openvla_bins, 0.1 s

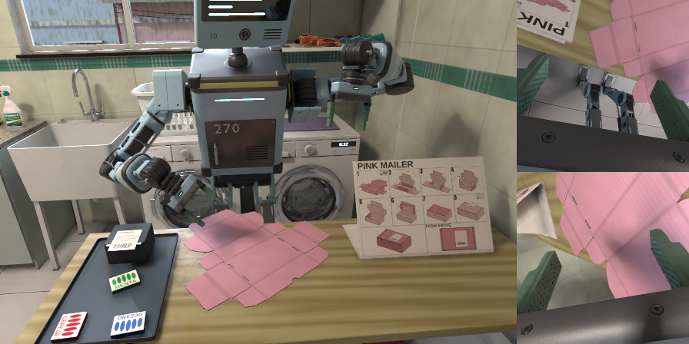R -151 125 1033, 78 61 13, -62 76 20, 87. L 267 -143 998, -10 98 18, -97 -5 -25, 100. Base. Camera 1440, -2 -91 -40

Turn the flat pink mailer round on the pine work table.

127 129 138 123 132 127 109 113 141 125 135 124 122 232 128 128 128
